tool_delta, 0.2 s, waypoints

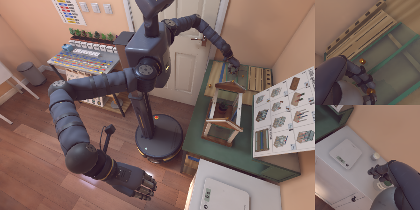R -113 554 111, 0 100 0, 96 0 -26, 96, tips 15 -12 123, 21 106 124, 4 106 125, -13 107 122, -28 104 102. L 557 865 984, 0 100 0, -93 0 37, 6, tips 16 -36 124, 24 -57 125, 6 -57 125, -10 -40 59, -21 -39 53. Base. Camera 913, -6 79 61, 100 8 0

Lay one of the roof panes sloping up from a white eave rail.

R500500500t500500500i500500500r500500500 L500499500500500500494t501489497i499505498m500506497r500499498l500499499 B500500500
